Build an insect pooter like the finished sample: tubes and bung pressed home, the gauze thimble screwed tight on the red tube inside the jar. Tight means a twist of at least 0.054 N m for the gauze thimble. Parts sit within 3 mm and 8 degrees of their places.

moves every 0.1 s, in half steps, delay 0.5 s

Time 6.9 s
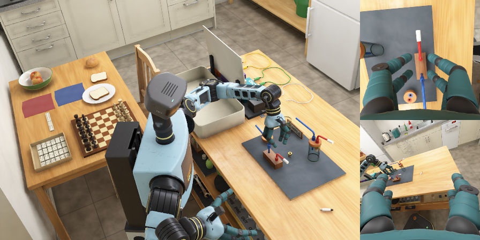C539 R509736423577540550540532414112t519434631i519566631m481566631r481434631e438784392 L565813569508596472404499471028t519522631i519478631m481478631r481522631e499776626

hold
hold
hold
L498498501
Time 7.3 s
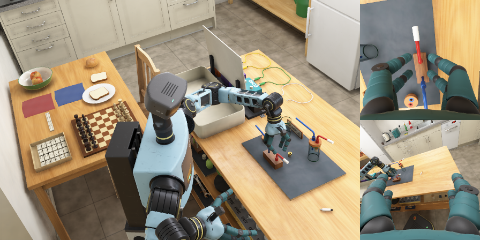C539 R509736423577540550540532414112t519434631i519566631m481566631r481434631e438785392 L565818568507596475404500473028t519522631i519478631m481478631r481522631e499778625

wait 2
L498502499
L496506499
L497514495502500501500
L498524493
L500534492
L499544489
L501550488
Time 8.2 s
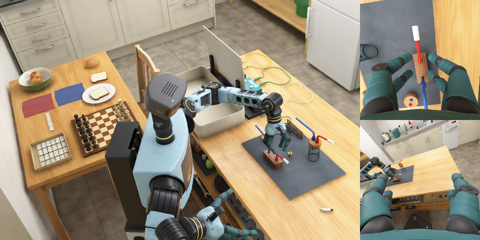C539 R509736423577540550540532414112t519434631i519566631m481566631r481434631e438785392 L565818568507596475404500473028t519522631i519478631m481478631r481522631e499778625

L501550488
L501540490
L500526492
L499514498
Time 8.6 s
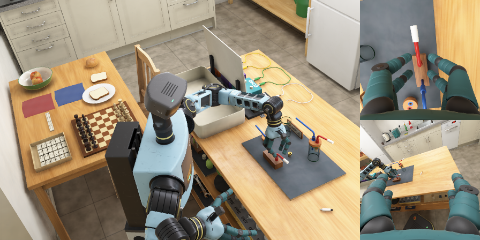C539 R509736423577540550540532414112t519434631i519566631m481566631r481434631e438785392 L565825567507597476404500473028t519522631i519478631m481478631r481522631e499780624

L498506499
hold
hold
Lm500508500r500492500
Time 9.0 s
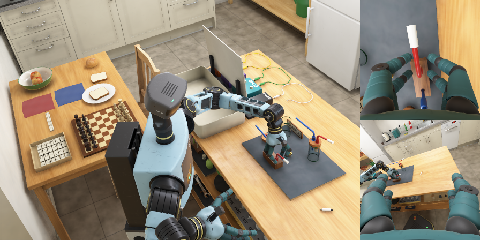C539 R509736423577540550540532414112t519434631i519566631m481566631r481434631e438784392 L566831565507597476404500473028t519522631i519478631m481478631r481522631e499782623

Lm500523492r500477492
Lm500523491r500477491
Lm500522490r500478490
Lm500522489r500478489
hold
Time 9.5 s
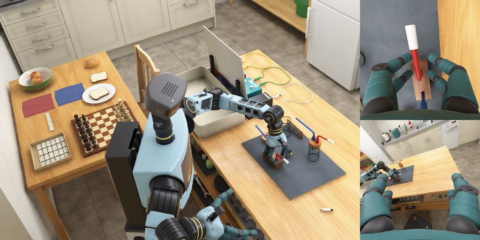C539 R509736423577540550540532414112t519434631i519566631m481566631r481434631e438785392 L566832565507597476404500473028t519522631i519478631m481481631r481519631e499783622

hold
hold
hold
L498492501
L498480501
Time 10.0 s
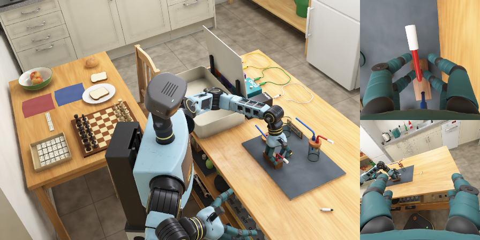C539 R509736423577540550540532414112t519434631i519566631m481566631r481434631e438785392 L566832565507597476404500473028t519522631i519478631m481488629r481512629e499783622

L498462501
L498444501500496500500
L498424506501486502500
L498410514503470505500
L498400530506446510500
L495400546507422512500
L493412567509404513500
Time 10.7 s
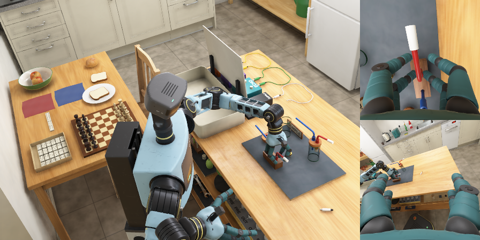C539 R509736423577540550540532414112t519434631i519566631m481566631r481434631e438785392 L566828565507597476404500473028t519522631i519478631m481488629r481512629e500781623

L493428583509394511500
L494448596510390509500
L493466604511388505500
L493484606510388503500
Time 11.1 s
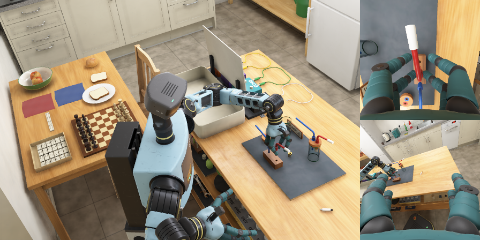C539 R509736423577540550540532414112t519434631i519566631m481566631r481434631e438785392 L566813568509597479412498453028t519522631i519478631m481488629r481512629e501776624

L492500608509386498500
L492518608509388496500
L493534604509388492500
L492554595510390488500
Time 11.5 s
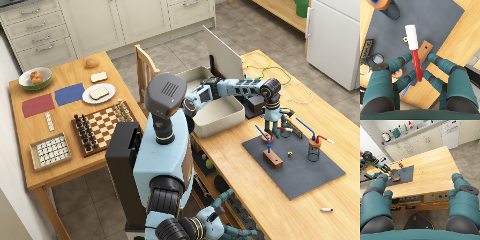C539 R509736423577540550540532414112t519434631i519566631m481566631r481434631e438785392 L565801584512599492462497407028t519522631i519478631m481488629r481512629e497769629

L492574585508394486500
L493588567508408486500
L495592546506426485500
L497578526505450489500
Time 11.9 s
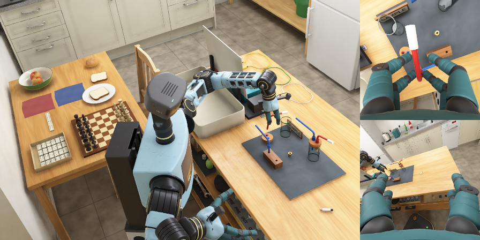C539 R509736423577540550540532414112t519434631i519566631m481566631r481434631e438785392 L564802601514599504520502402028t519522631i519478631m481488629r481512629e489763633

L497558512504472493500
L497532503
L496514501501496498500
hold
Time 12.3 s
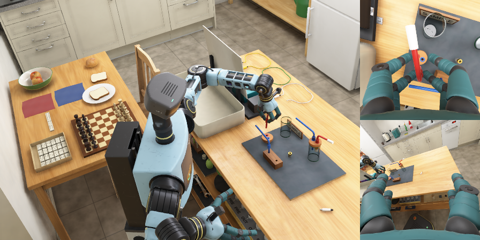C539 R509736423577540550540532414112t519434631i519566631m481566631r481434631e438784392 L564816616514597519575502434028t519522631i519478631m481488629r481512629e485759635

hold
hold
hold
L499502498
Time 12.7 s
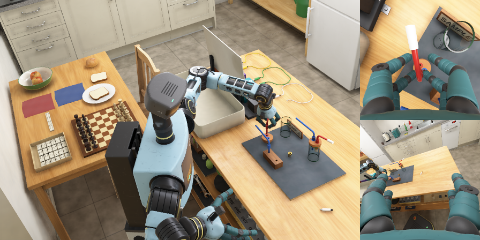C539 R509736424577540550540532414112t519434631i519566631m481566631r481434631e438784392 L564824617515596522582500443028t519522631i519478631m481488629r481512629e485761635

L499506498501500498500
L499510498
L498512499
L498514499
L496514499
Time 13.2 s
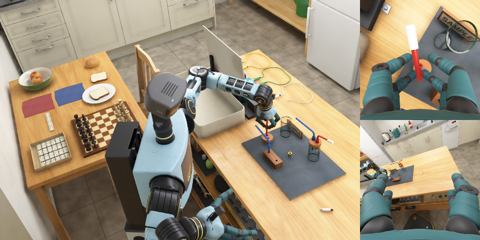C539 R509736423577540550540532414112t519434631i519566631m481566631r481434631e438784392 L564824617515596522583500444028t519522631i519478631m481488629r481512629e485761635

L496514499
L498514501
L498514501
L498514499
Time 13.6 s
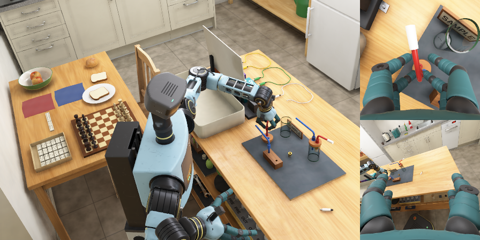C539 R509736423577540550540532414112t519434631i519566631m481566631r481434631e438784392 L564826617516596522583499444028t519522631i519478631m481488629r481512629e485762635

L498514499
L498514499
L498512499
L498508499
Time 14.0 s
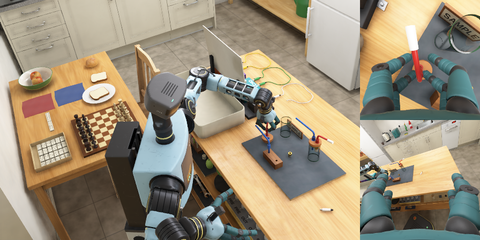C539 R509736423577540550540532414112t519434631i519566631m481566631r481434631e438784392 L563829617516596522583500444028t519522631i519478631m481488629r481512629e486763635

hold
hold
hold
Lm500512495r500488495
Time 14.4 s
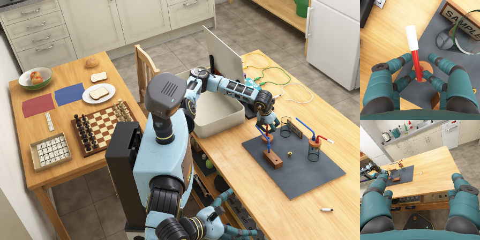C539 R509736424577540550540532414112t519434631i519566631m481566631r481434631e438784392 L564832617516596522583500444028t519522631i519478631m481488629r481512629e486764634

L498498499m500501500r500499500
Lt500502500i500498500m500498500r500502500
L496496499t500505500i500495500m500496500r500504500
L495496496497500503500t500503500i500498500
L494494490489500509500t500501500i500499500
L493492481479502517500m500494501r500506501
L491490474469502522500t500499500m500494501r500507501
L490492476469502520500i500501500m500494501
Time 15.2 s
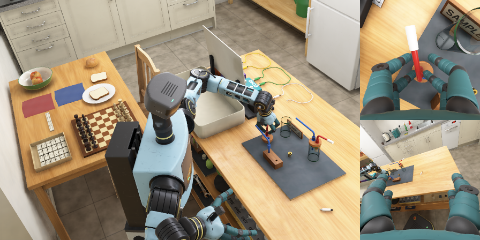C539 R509736423577540550540532414112t519434631i519566631m481566631r481434631e438784392 L564832617516596522583500444029t519523631i519477631m481486630r481514630e486764634

L491494481475502516500m500496501r500504501
L493496488485502510500
Lm500498500r500502500
L497498497r500501500
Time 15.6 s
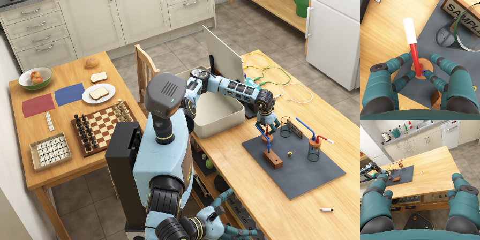C539 R509736423577540550540532414112t519434631i519566631m481566631r481434631e438784392 L563831615510598515582500443034t519525631i519475631m481482630r481518630e487765634

hold
hold
hold
L499504502t500511500i500489500m500489500r500511500
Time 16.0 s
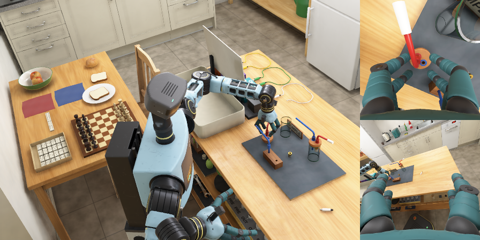C539 R509736424577540550540532414112t519434631i519566631m481566631r481434631e438784392 L561830611501600501582500442033t519524631i519476631m481477631r481523631e488767633

L499512502498500499500
L500530500r500510500
L500546500
L500550500
L498540499
L498524501
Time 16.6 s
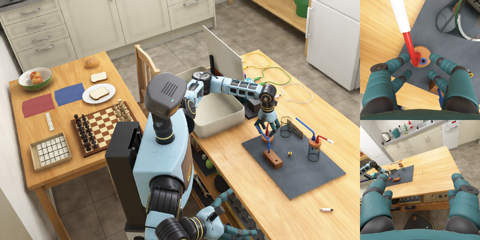C539 R509736423577540550540532414112t519434631i519566631m481566631r481434631e438784392 L561830611500600501581500442041t519529632i519472632m481472631r481528631e488768633

hold
hold
L498500499
hold
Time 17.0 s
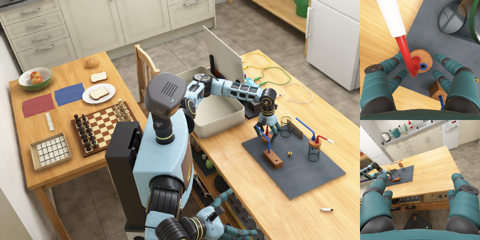C539 R509736424577540550540532414112t519434631i519566631m481566631r481434631e438784392 L562838611500600500581500442054t519535631i519465631m481466631r481535631e489771632

hold
Lt500489500i500511500m500510500r500489500
Lt500489498i500517497m500516497r500483497
Lt500496500i500504500m500504500r500496500
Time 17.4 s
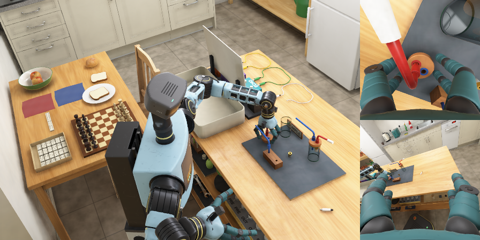C539 R509736423577540550540532414112t519434631i519566631m481566631r481434631e438784392 L562840611500600500581500442054t519535631i519465631m481465631r481535631e489771632

Lt500496499i500505498m500505499r500495499
Lt500482495i500526491m500525492r500474491
Lt500468486i500545476m500545477r500454476
Lt500462479i500553462m500552463r500447462
Lt500466483i500549467m500549468r500451467
L498494499t499471486i500546472m500545473r500455472
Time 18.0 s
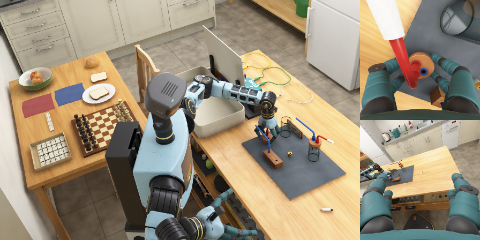C539 R509736424577540550540532414112t519434631i519566631m481566631r481434631e438784392 L562840611500600500581500442039t519528631i519472631m481472631r481528631e489771632

L498486499t499474488i500543475m500542476r500458476
L500470500t499475490i500541478m500540479r500460479
L502450501500498500500t499476491i500540479m500539480r500461480
L510426501500490500500t499477491i500539480m500538481r500462481
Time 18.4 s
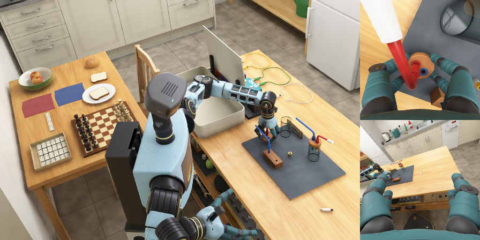C539 R509736424577540550540532414112t519434631i519566631m481566631r481434631e438784392 L562840611500600500581500442032t520523629i519475630m481475630r481525630e489771632

L520404497500480500500i500538481
L532392484498462501500t499478492m500537482r500463482
L540390463497440503500
L542404439497420503500
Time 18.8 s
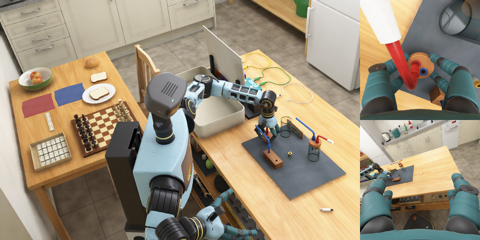C539 R509736424577540550540532414112t519434631i519566631m481566631r481434631e438784392 L562837611500600500582500442033t520523629i519474631m481474630r481525630e489770632

L539426413499404504500i500537482e576526453
L528454394501394504500e569514455
L518482378501390502500e560508459
L503514374502394501500m501536483r501464483e545510465
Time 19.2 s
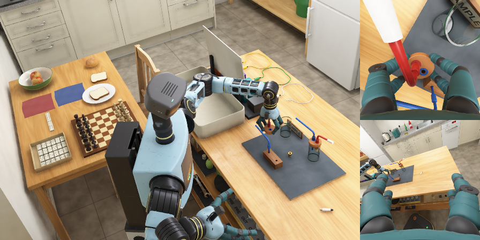C539 R509736424577540550540532414112t519434631i519566631m481566631r481434631e438784392 L566821610500600499589500455033t520524629i519474631m481474630r481525630e493770630

L487542376502400499500
L477564390502416499500i501537483m501536483r501464483
L471578411501436496500i501537483m501536483r501464483
L472576438501458498500t499479493i501537483m501536483r501464483
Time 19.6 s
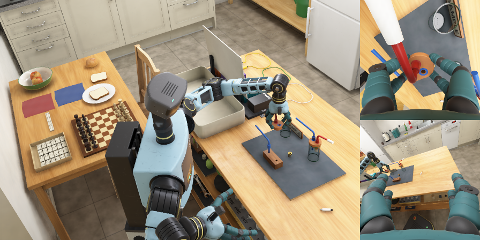C539 R509736423577540550540532414112t519434631i519566631m481566631r481434631e438784392 L572810593498600498599502517033t520524630i519474631m481474630r481525630e505773623

L479560465499476498500i501537483m501536483r501464483
L488538484
L493520496
Li501536483m501536483r501464483
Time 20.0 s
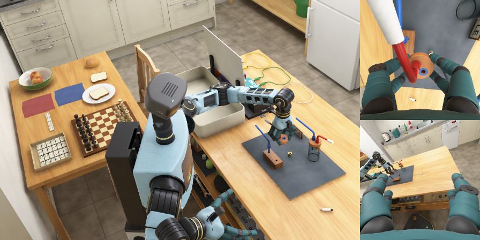C539 R509736423577540550540532414112t519434631i519566631m481566631r481434631e438785392 L570819573500600500578500563033t520524630i519474631m481474630r481525630e509778618

Li501536483m501535483r501465483
Li501535484m501535484r501465484
hold
hold
